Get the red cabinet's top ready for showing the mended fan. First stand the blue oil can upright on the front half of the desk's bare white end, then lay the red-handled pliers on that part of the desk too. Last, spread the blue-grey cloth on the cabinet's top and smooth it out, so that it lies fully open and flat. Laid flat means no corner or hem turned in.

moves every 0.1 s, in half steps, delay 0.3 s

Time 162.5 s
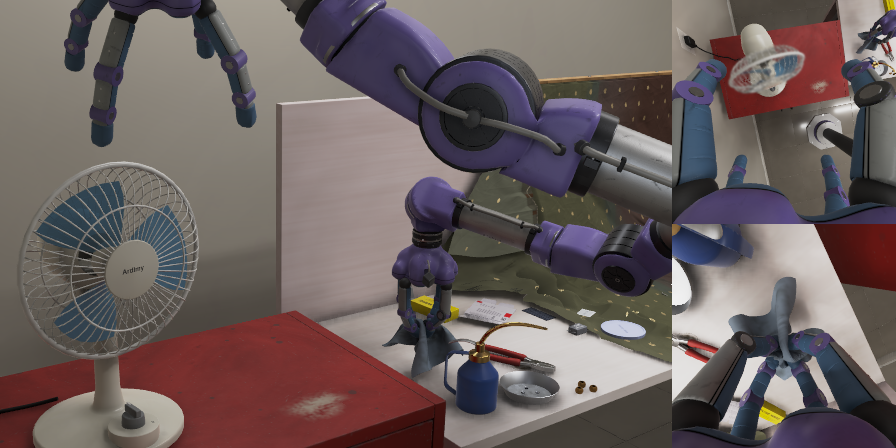C516 R550669664498600501433498575010t500485678i514499678m500514679r485500678 L452529497491591539538467586196t500610679i610500679m500390679r390500679

R447432433503504514500
R445432431503504514500
R444432433503502514500
R444432433504502515500
R444436429504504512500i489501494
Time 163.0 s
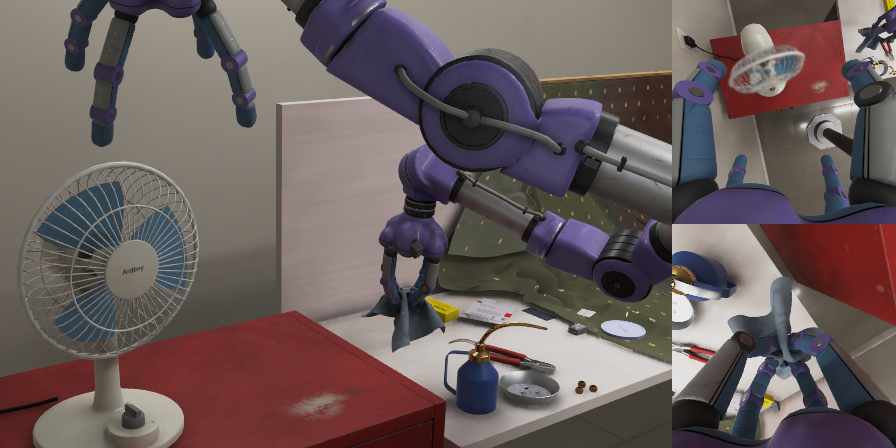C516 R538649649487599505436488576010t500485678i514499679m500515679r485500678 L452529497491592539538467586196t500610679i610500679m500390679r390500679

R445440424502504511500
R444446421503504509500
R446452420502504508500
R446462413
R446470408500504500500
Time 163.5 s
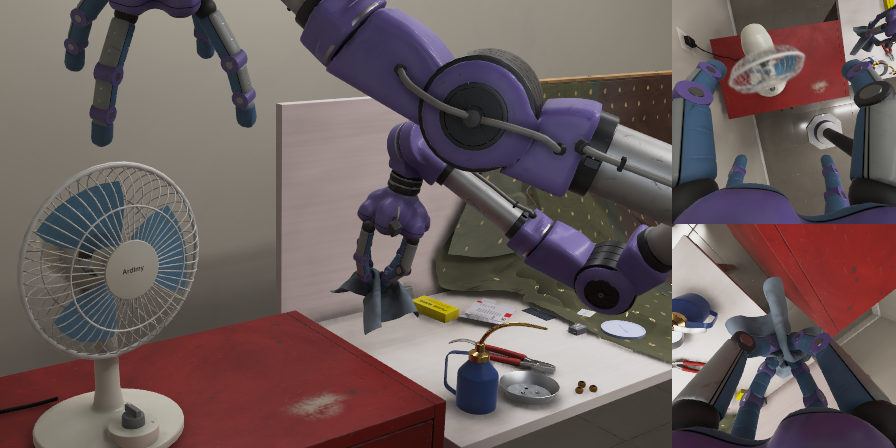C516 R522632631476597509440478577010t500485678i514499679m500515679r485500678 L452529497491592539538467586196t500610679i610500679m500390679r390500679

R449482400499504497500
R452492400499504494500
R456504400497504491500
R457510399496504488500
R461516397495504487500
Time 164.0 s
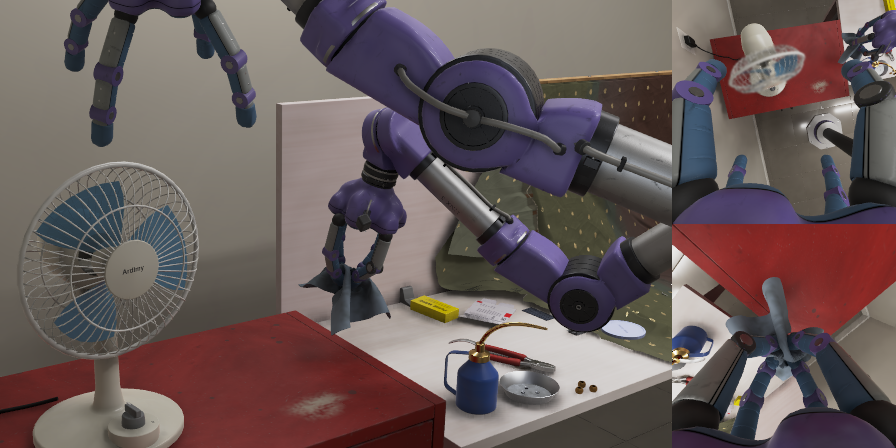C516 R509624607475596510444477579010t500485678i514499679m500515679r485500678 L452529497491592539538467586196t500610679i610500679m500390679r390500679

R461518397495504487500
R463528405495504487500
R467536417495504487500
R479552445495502487500
R489562473493500488500
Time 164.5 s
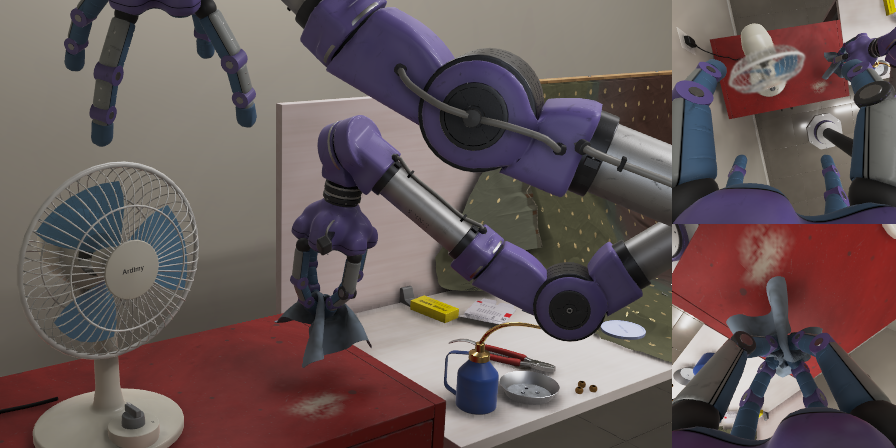C516 R498628580486599507445486582010t500485678i514499679m500515679r485500678 L452529497491592539538467586196t500610679i610500679m500390679r390500679

R496568492494500491500
R498566499494500494500
R500558500494500494500
R501550503
R499536502498500499500
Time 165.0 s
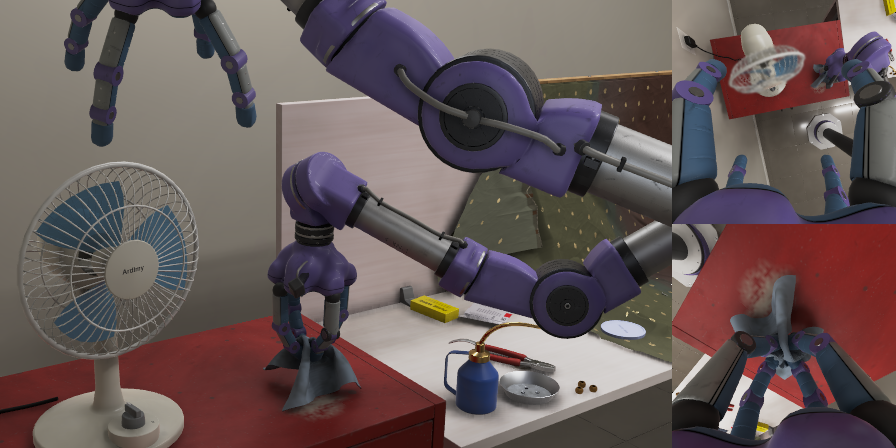C516 R494642570498600503445497583010t500485678i514499679m500515679r485500678 L452529498491592539538467586196t500610679i610500679m500390679r390500679

R501526498
R500512500
hold
Ri488501494
Rm500487493
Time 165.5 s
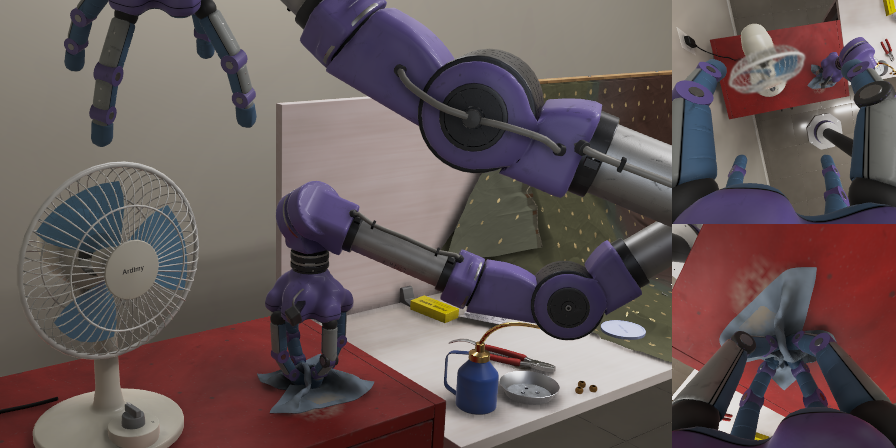C516 R494653570500600500445500583010t500485678i514499678m500514679r485499678 L452529497491592539538467586196t500610679i610500679m500390679r390500679

hold
Rt500500499i496501497m500495497r504501497
Rt500470506i527501505m500527505r473501505
Rt500441504i559501504m500558504r441501504
Rt500431500i563501502m500563502r436500502
Rt500445493i553501496m501561493r448500495
Ri546501490m501546489r459500490
Rt500495499i535500490m500527492r473500492
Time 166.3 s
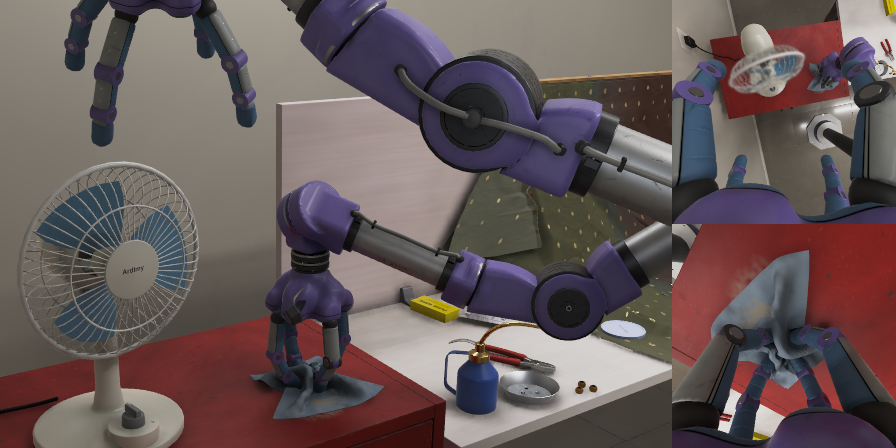C516 R494652570500600500445500583060t500458683i537500683m500537683r461500683 L452529497491591539538467586196t500610679i610500679m500390679r390500679

Rt500504502i518500494m500501500r495500499
Rt500505502i494500502m500490504r508500503
Ri486500505m500489504r511500504
Rt500502500i487500505
Rt500504501i487500504m500491502r509500502
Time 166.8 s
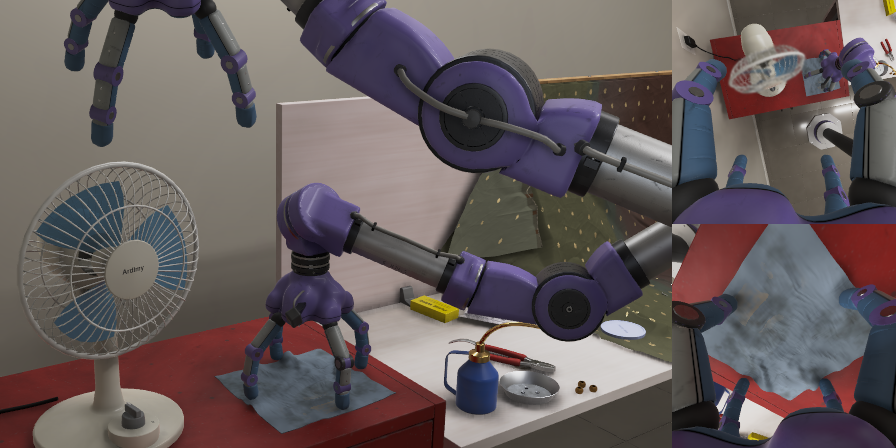C516 R494653570500600500445500583174t500407678i605500673m500601675r399500675 L452529497491592539538467586196t500610679i610500679m500390679r390500679

Rt500510501i481500502m500482501r517500501
Rt500516501i474500501m500474501r525500501
Rt500514500i478500500m500479500r520500500
Rt500509499i488500499m500489499r511500499
Rt500506499
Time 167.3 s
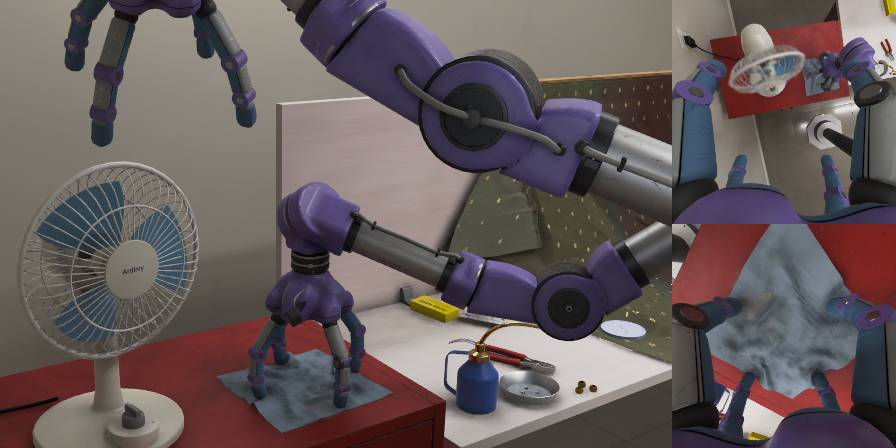C516 R494653570500600500445500583150t500414680i585500680m500584680r417500680 L452529497491592539538467586196t500610679i610500679m500390679r390500679

R500490500t500505499r501500499
R500472500500498500500t500507499i497500499m500497499r503500499
R500464500500490500500
R500470500500482500500t500494500i509500500m500510500r490500500
R500478500498474499500t500480501i523500501m500523501r477500501
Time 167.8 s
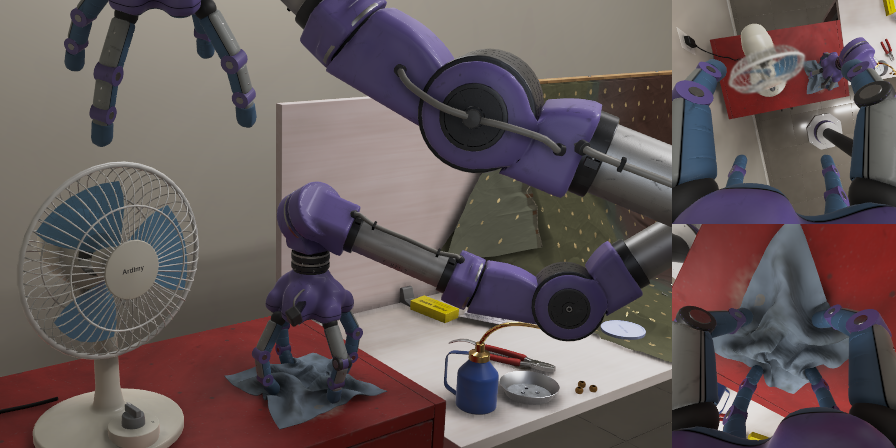C516 R494652570500600500445500583114t500430679i565500679m500564679r436500679 L452529497491592539538467586196t500610679i610500679m500390679r390500679

R500486500498478499500t500480500i525500500m500526500r474500500
Rt500485500i517500500m500517500
hold
hold
R500498500500494500500
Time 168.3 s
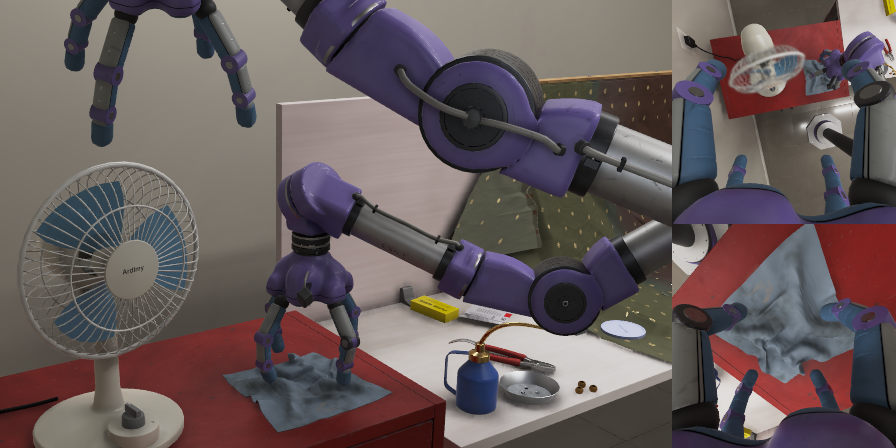C516 R494645570500600500432500574145t500417679i582500679m500582679r418500680 L452529497491592539538467586196t500610679i610500679m500390679r390500679

R500496500500488500500
R500494500500484500500
R500492500500480500500
R500490500500474500500
R500490500500468500500
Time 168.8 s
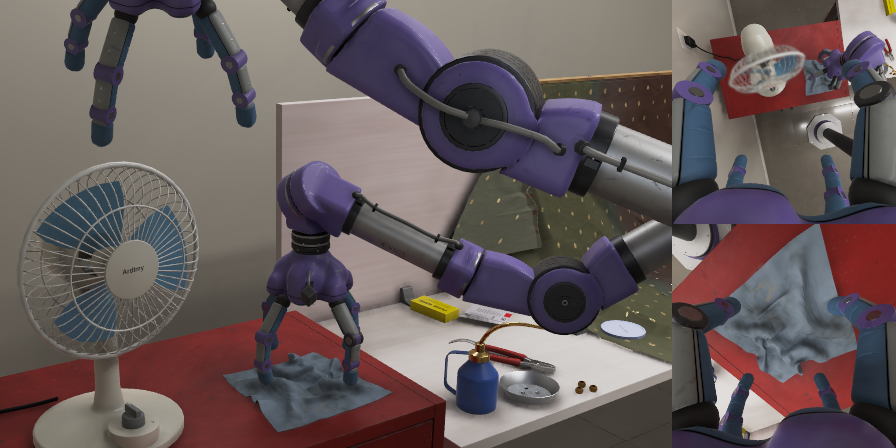C516 R494645570500600500429500570159t500411679i590500679m500590679r410500679 L452529497491592539538467586196t500610679i610500679m500390679r390500679

R500490500500466500500
R501490498500466500500
R501490498500468500500
R500490500500470500500
R498490499500472500500
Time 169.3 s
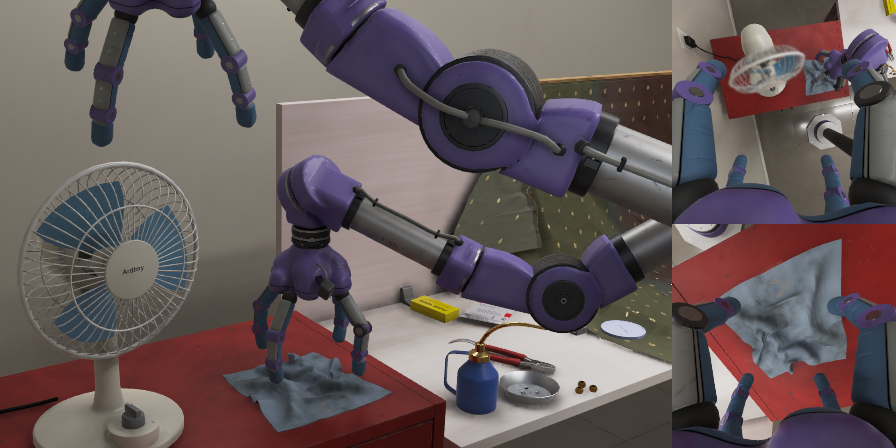C516 R494642570500600500414500550159t500411679i590500679m500590679r410500679 L452529497491592539538467586196t500610679i610500679m500390679r390500679

R500492500500476500500
R500494500500482500500
R500496500500488500500
hold
hold
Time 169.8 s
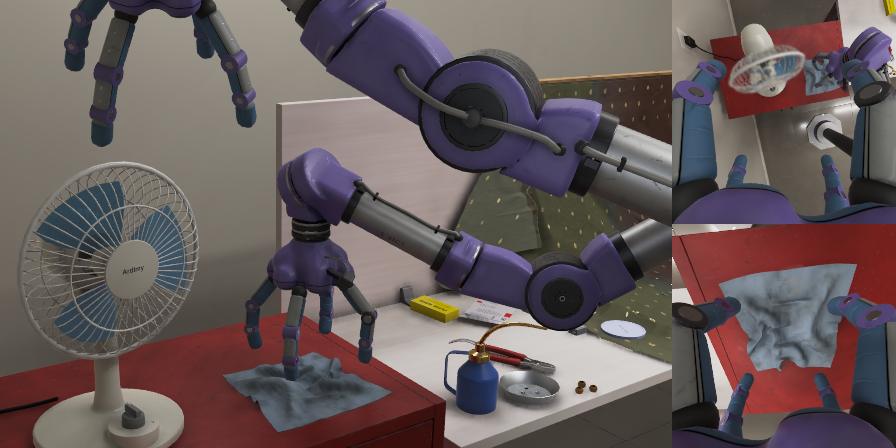C516 R494640570500600500403500525159t500411679i590500679m500590679r410500679 L452529497491592539538467586196t500610679i610500679m500390679r390500679

hold
R497506498497498501500t500489500i511500500m500511500r489500500
R492512494494494501500t500480500i518500500m500518500r482500501
R488518492489492502500t500485500r485500500
R486524488486490503500t500495500
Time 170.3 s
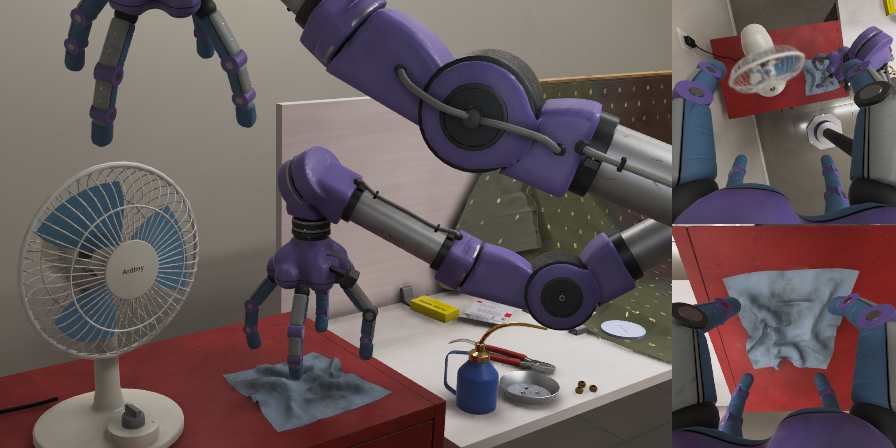C516 R494639570500600499402500520160t500410679i590500679m500590679r410500679 L452529497491592539538467586196t500610679i610500679m500390679r390500679

R488532489487492501500t500499500
R491538492490492501500
R493534496493496503500
R497526498
R500514500
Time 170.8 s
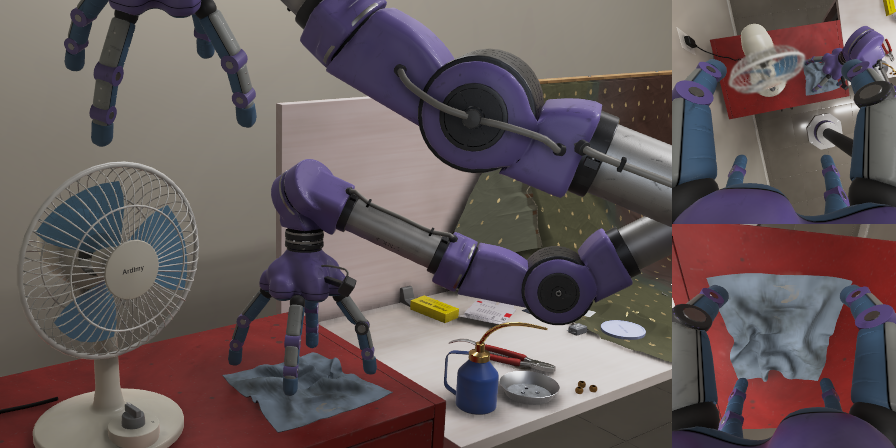C516 R491646567500599490401501513195t500392679i608500679m500608679r393500679 L452529497491592539538467586196t500610679i610500679m500390679r390500679

hold
hold
R505502511
R510502521
R514502529
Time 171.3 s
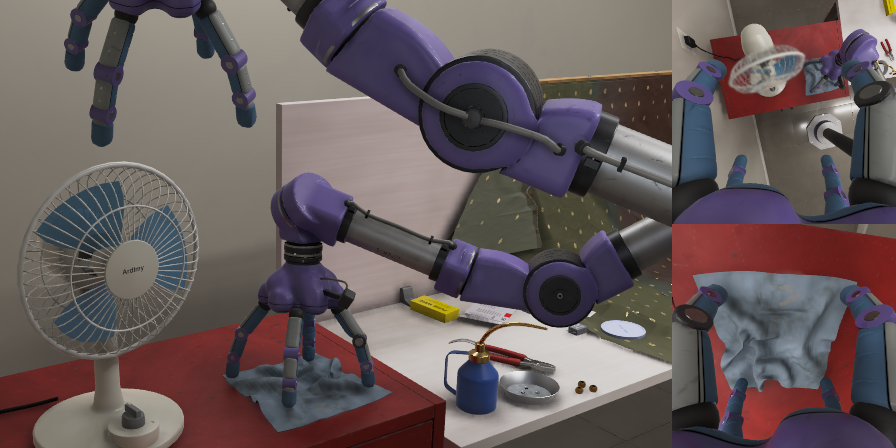C516 R490650567498599488401500511195t500392679i608500679m500608679r392500679 L452529497491592539538467586196t500610679i610500679m500390679r390500679

R513502531
R511502529
R510500524
R507492514
R501480506
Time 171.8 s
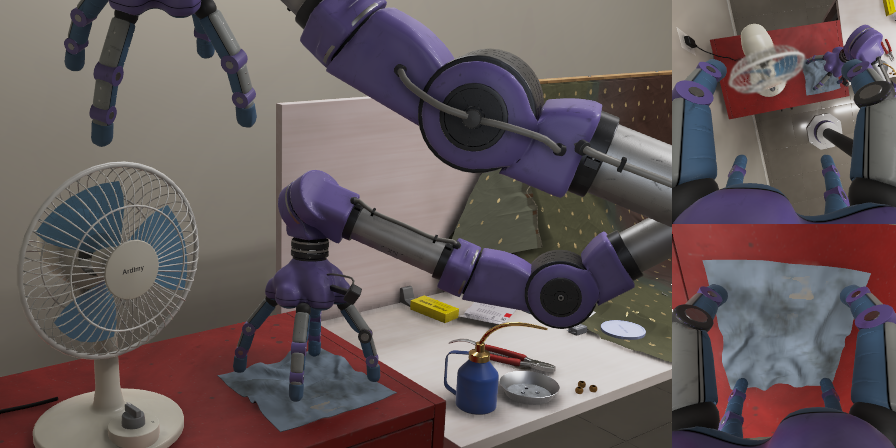C516 R493650572498599488401500511195t500392679i608500679m500608679r392500679 L452529497491591539538467586196t500610679i610500679m500390679r390500679

R498464499
R498454499
R500458500
R500468500
R500482500
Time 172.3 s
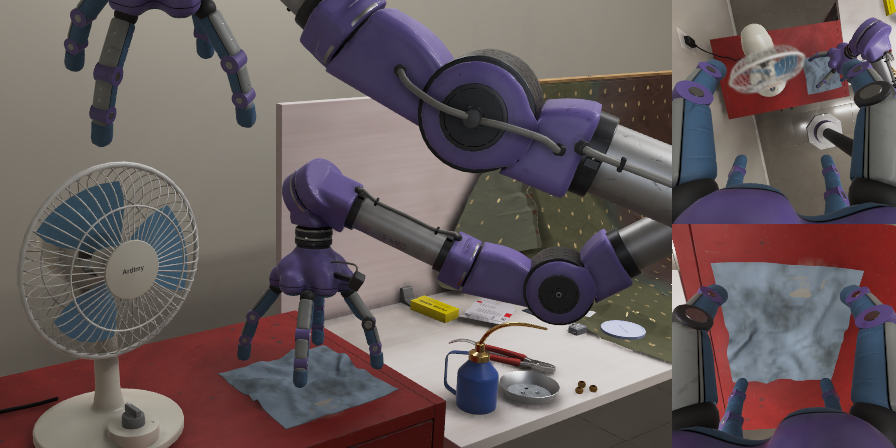C516 R494645575498599488401500512195t500392679i608500679m500608679r392500679 L452529497491592539538467586196t500610679i610500679m500390679r390500679

R500492500
hold
hold
R495506497503500495500
R493512493506502492500
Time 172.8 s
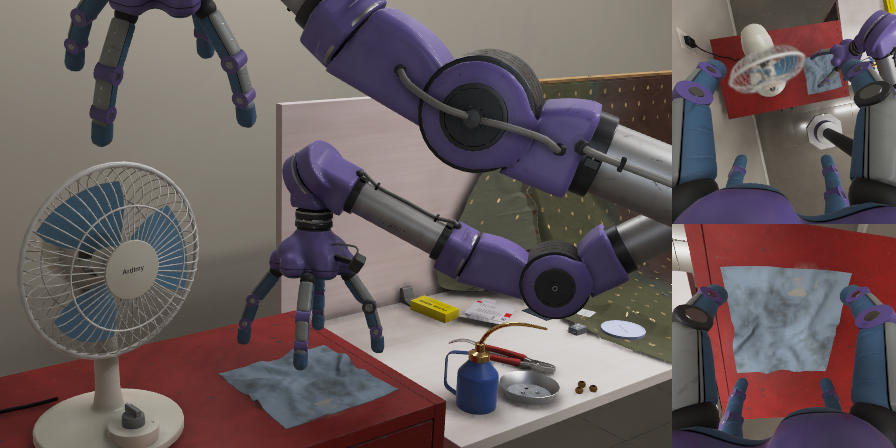C516 R494639575498599488401500512195t500392679i608500679m500608679r392500679 L452529497491592539538467586196t500610679i610500679m500390679r390500679

R487518487508506488500
R486522488512508486500
R485530487512506486500
R486536488511504488500
R493536493
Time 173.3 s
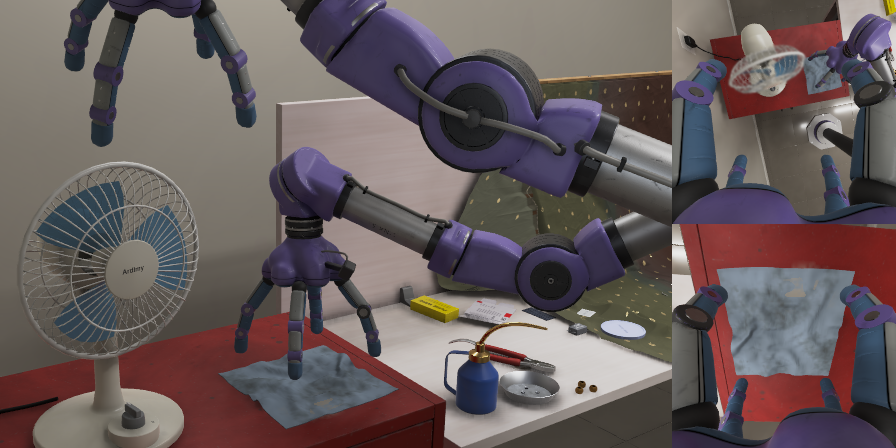C516 R493642573505600492401506514195t500392679i608500679m500608679r392500679 L452529497491592539538467586196t500610679i610500679m500390679r390500679

R498528496503502499500
R500516500
hold
R500504500
hold
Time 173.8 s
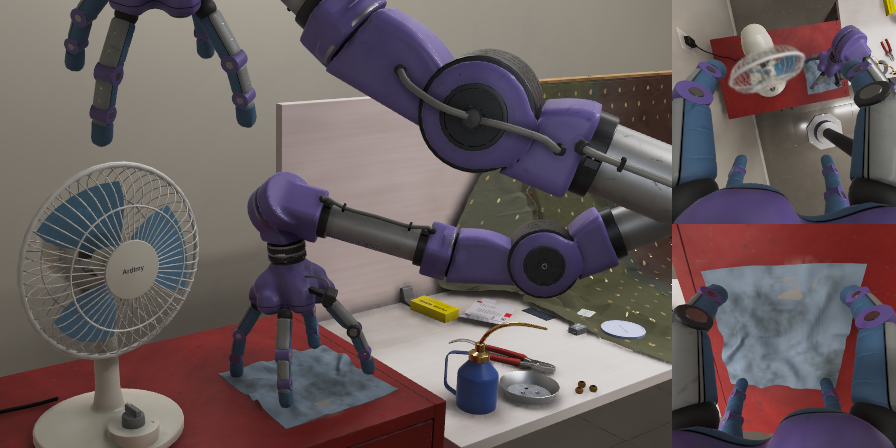C516 R491650572512599498402512518195t500392679i608500679m500608679r392500679 L452529498491592539538467586196t500610679i610500679m500390679r390500679

hold
R490502501
R480502501
R477500502
R482500502
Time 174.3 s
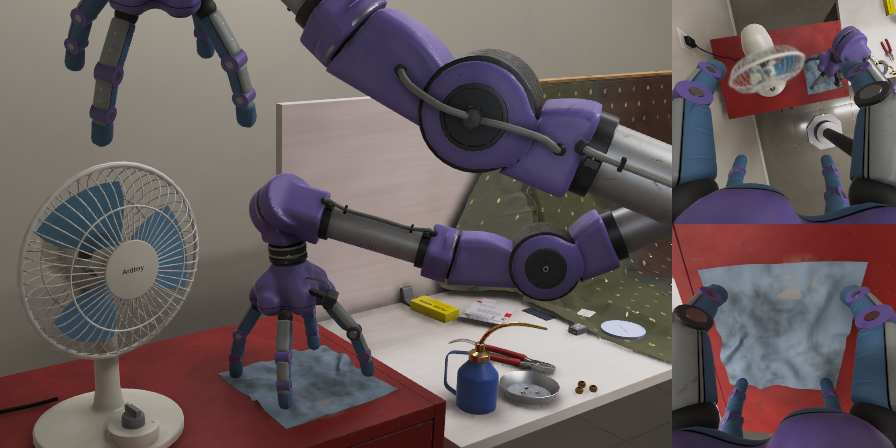C516 R490650572511599498402511518195t500392679i608500679m500608679r392500679 L452529497491592539538467586196t500610679i610500679m500390679r390500679

R489490502
R494480501
R498464499
R501454498
R500458500
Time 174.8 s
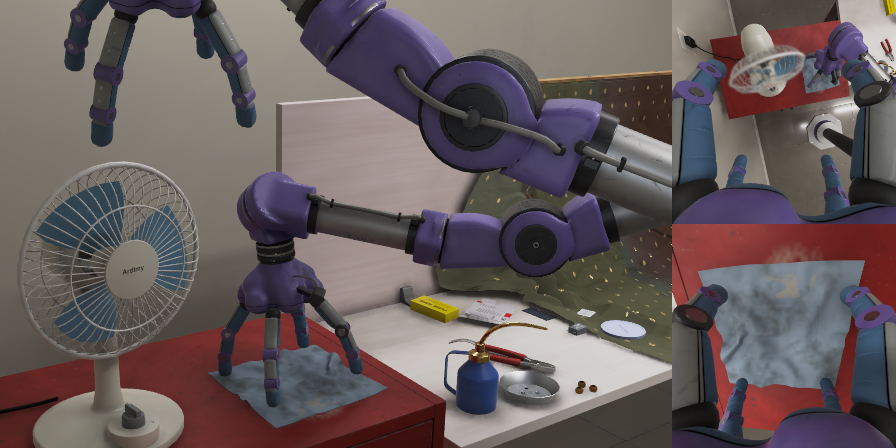C516 R486649572512599498402512518195t500392679i608500679m500608679r392500679 L452529498491592539538467586196t500610679i610500679m500390679r390500679

R500468500
R500482500
hold
hold
hold
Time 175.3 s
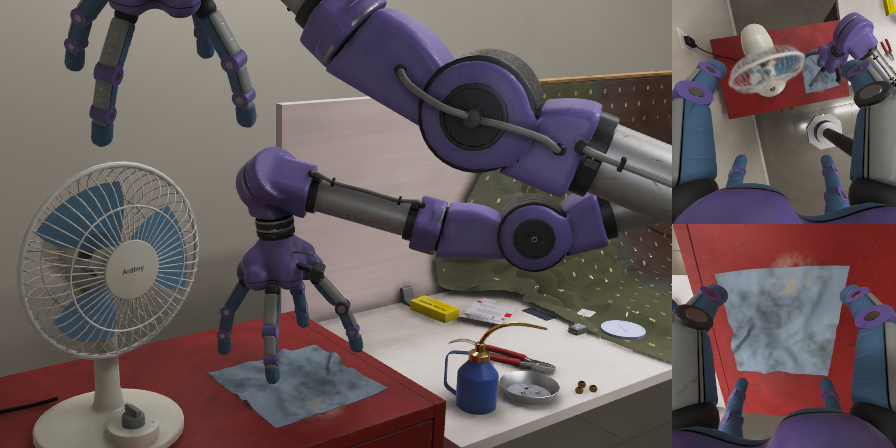C516 R486640572511599498402512518195t500392679i608500679m500608679r392500679 L452529498491592539538467586196t500610679i610500679m500390679r390500679

hold
R509516508501500506500t500512500i489500500m500489500r511500500
R519536515503498514500t500505501i494500502m500494502r507500502
R525554520503498517500t500502499i498500499m500498499r503500499
R522556517503498514500t500500499i498500499m500498499r503500499
R512550511502498508500i498500499m500498499r503500499
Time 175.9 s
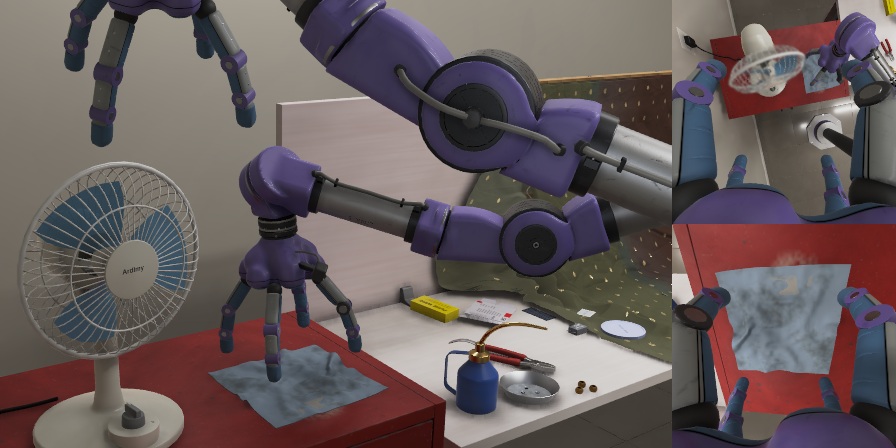C516 R487641573509600498402509518183t500399680i601500680m500601680r399500679 L452529497491591539538467586196t500610679i610500679m500390679r390500679

R507538504t500504500i496500500m500496500r503500500
R502520501t500502501m500497501r504500501
Rt500508502i487500502m500487502r514500502
Rt500501501i497500501m500497501r504500501
Rt500508501i488500502m500488502r512500502
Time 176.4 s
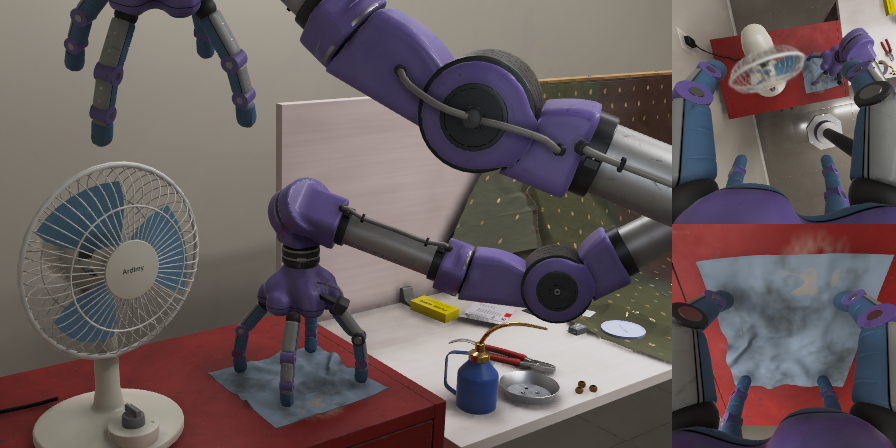C516 R490653576500600500401500516177t500401679i598500679m500598679r403500679 L452529497491591539538467586196t500610679i610500679m500390679r390500679

Rt500513500i481500501m500481501r519500501
Rt500510500i485500501m500486501r514500501
Rt500500501i496500501m500498501r503500501
Rt500488500i515500500m500517500r483500500
Rt500483499i526500498m500527498r472500498
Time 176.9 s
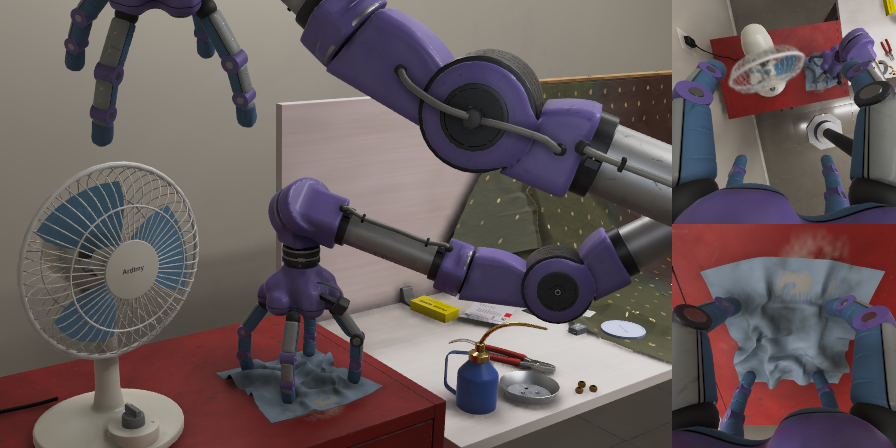C516 R490652576499600500401499517147t500414681i583500681m500581681r420500681 L452529497491591539538467586196t500610679i610500679m500390679r390500679

Rt500482498i525500497m500525497r473500497
Ri519500496m500518495r480500496
Rt500493498i511500497m500512496r488500497
Rt500495498i502500499r499500499
Ri497500501m500501500r504500501
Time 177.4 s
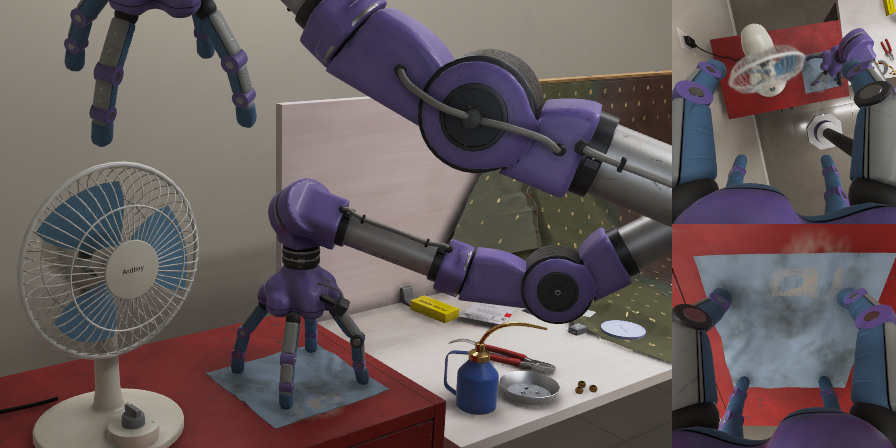C516 R490653576500600500401500517192t500394680i606500679m500606680r393500679 L452529497491592539538467586196t500610679i610500679m500390679r390500679

Rt500499499m500496501
Rt500502501i497500501m500495502
Rt500503501r502500501
Rt500502501m500498501
Ri498500501m500498501r502500501
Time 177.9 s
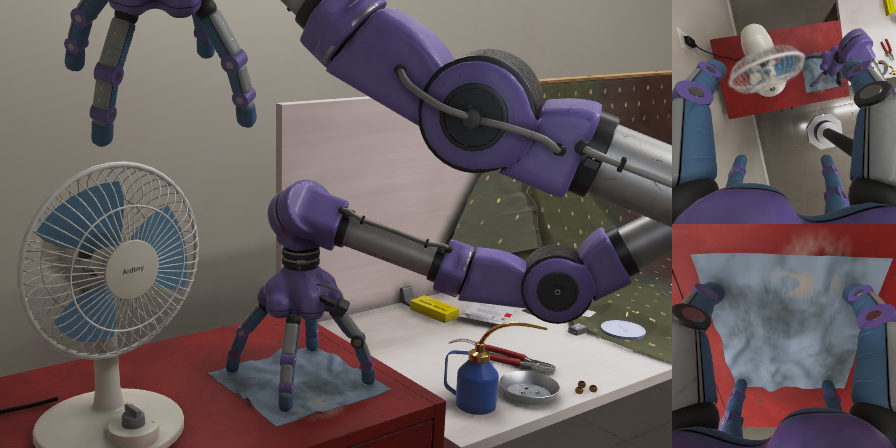C516 R490653576500600500401500517195t500389677i611500678m500612678r390500678 L452529497491592539538467586196t500610679i610500679m500390679r390500679

hold
Rm500498501r502499501
R500496500
R500486500i498499501m500498500
R500470500i499500500
R500452500i501500500m500501500r499500500
R500444500
R498450499m500501500
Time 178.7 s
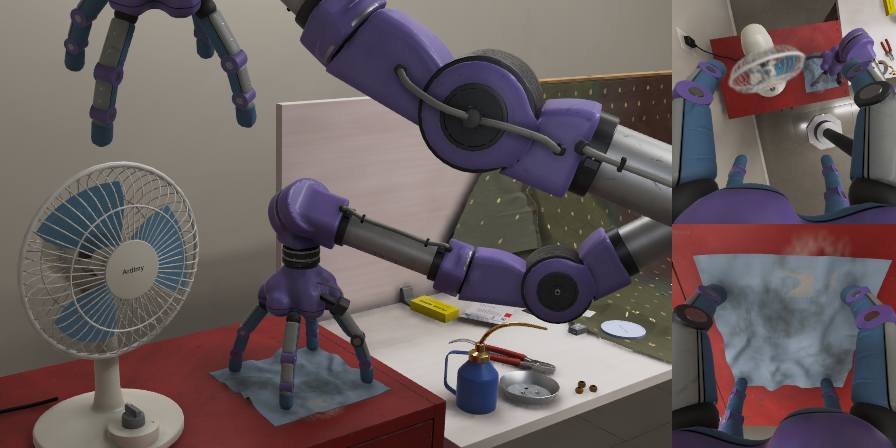C516 R490652576500600500401500516195t500391679i608500679m500608679r392499679 L452529498491592539538467586196t500610679i610500679m500390679r390500679

R497464501
R499482502
R502496501
hold
hold
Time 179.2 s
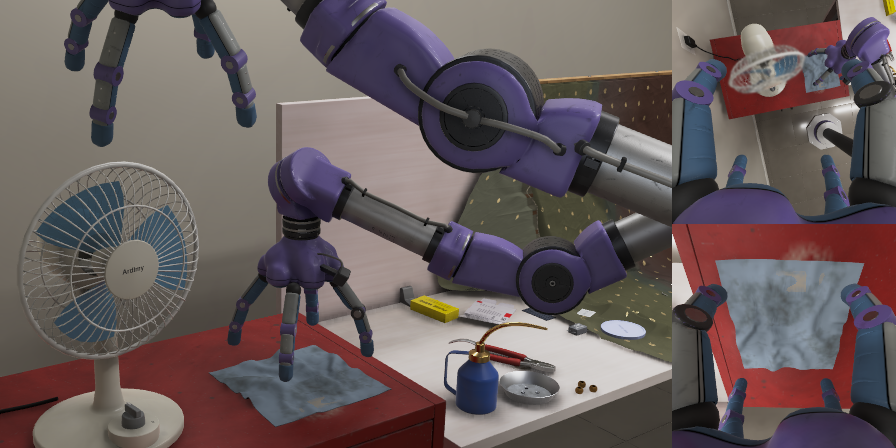C516 R490640576500600500401500516195t500391679i609500679m500609679r391499679 L452529497491592539538467586196t500610679i610500679m500390679r390500679

R493508493499500494500t500501500i499500500m500499500r501501500
R485518487498502489500t500504501i495500501m500495501r505501501
R480530484497502486500t500501500i501500500m500501500r499500500
R481538482497502486500i501500499m500501499r499500499
R486540486498500489500i501500499m500501499
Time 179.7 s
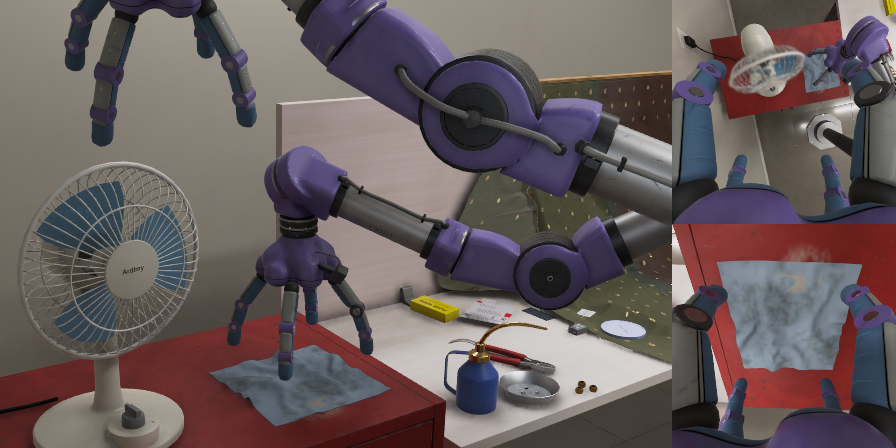C516 R490641575503600499401503517195t500392679i608500679m500608679r392500679 L452529498491592539538467586196t500610679i610500679m500390679r390500679

R493534493t500499500
R498522499500500500500
hold
hold
hold
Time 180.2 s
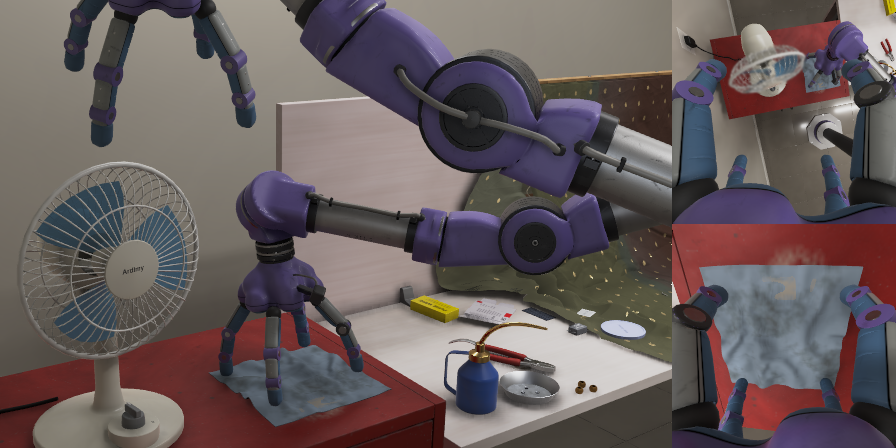C516 R487650572513599498402513517195t500392679i608500679m500607679r392500679 L452529498491592539538467586196t500610679i610500679m500390679r390500679

R500502500
hold
hold
R493502500m500500501
R486502500
R483502500
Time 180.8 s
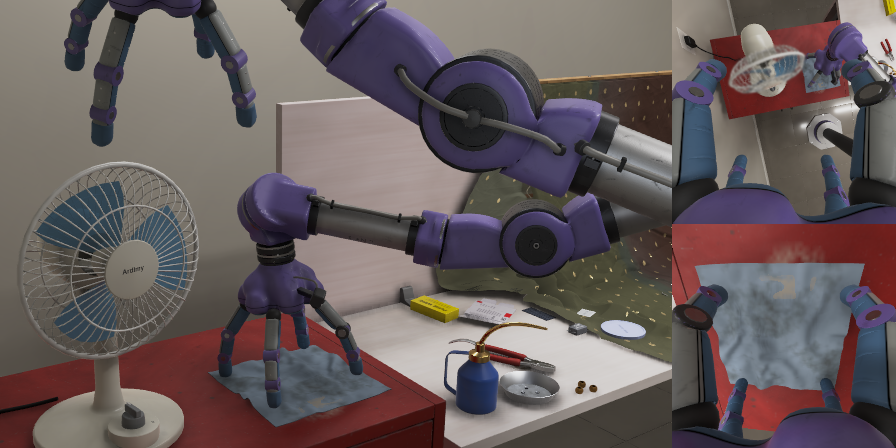C516 R486650572511599498402512518195t500392679i608500679m500608679r392500679 L452529497491592539538467586196t500610679i610500679m500390679r390500679

R487500501
R493492500
R498480499
R500464500
R500454500m500500499
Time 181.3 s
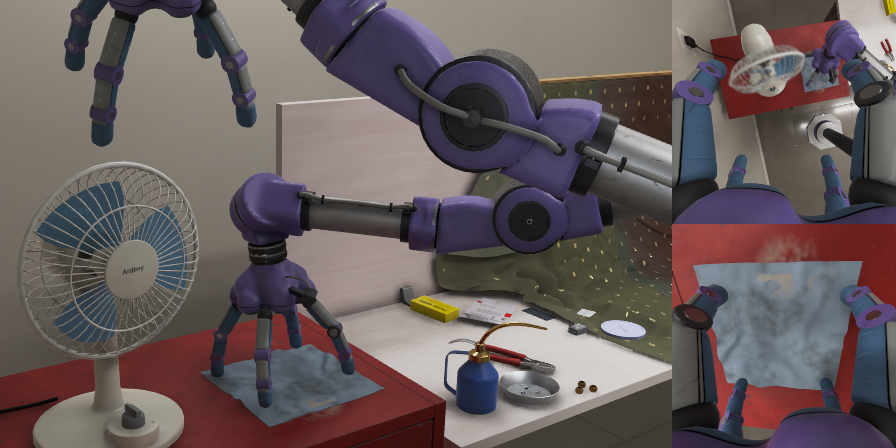C516 R483650572511599498402512518195t500392679i608500679m500608679r392500679 L452529497491592539538467586196t500610679i610500679m500390679r390500679

R500458500
R501466498
R501482498
R500494500
hold
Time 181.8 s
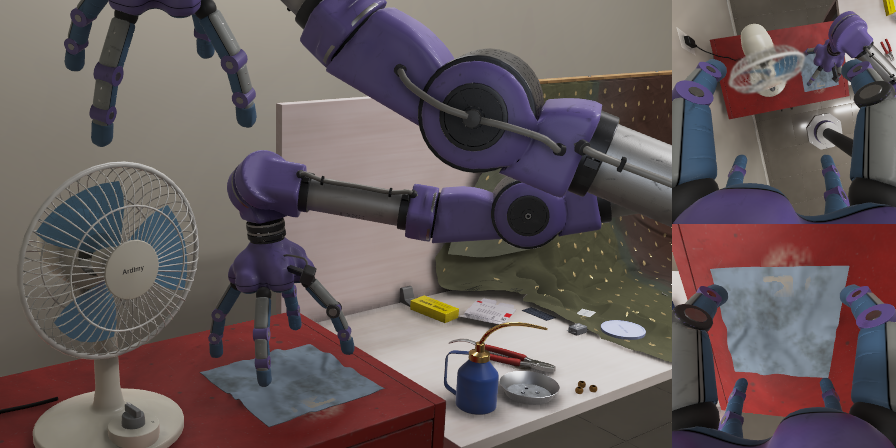C516 R483641572512599498402512518195t500392679i608500679m500607679r392500679 L452529497491592539538467586196t500610679i610500679m500390679r390500679

hold
hold
R509490511499500504500
R518482520499500509500
R527478528498500513500
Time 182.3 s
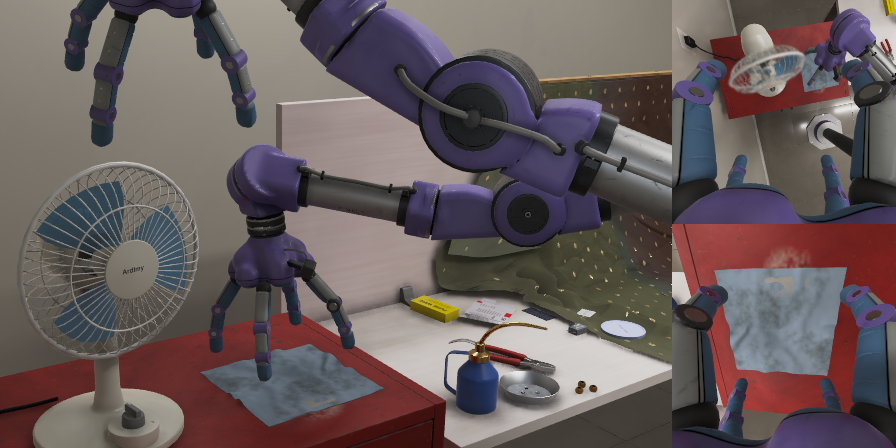C516 R483639572512599498402512518195t500392679i608500679m500608679r392500679 L452529497491592539538467586196t500610679i610500679m500390679r390500679

R533472534499500516500
R539468538498500518500
R543462543497502519500
R547454551496502524500
R555450559497500527500
